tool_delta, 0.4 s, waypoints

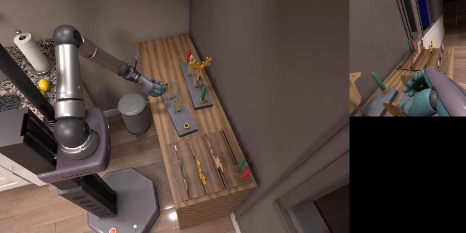R -102 965 820, 75 59 31, 40 -3 -91, 19, tips 15 30 124, 21 64 126, 3 64 125, -12 65 122, -28 67 109. Base. Camera 1142, -3 84 54, 100 4 0

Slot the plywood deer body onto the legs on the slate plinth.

R535651516535499473499t500500500i500500500m500499500r500499500l500499500 B500500500
